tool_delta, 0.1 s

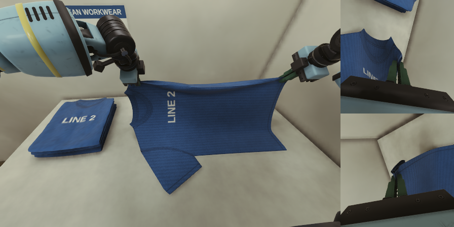R 474 242 472, -3 84 54, 4 54 -84, 4. L -133 243 447, -2 84 55, -4 -55 84, 6. Base. Head -6 43. Camera 486, 0 68 73, 100 0 0

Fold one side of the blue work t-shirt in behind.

R492485492506499499496 L509511489494500499502 B500500500 E501500
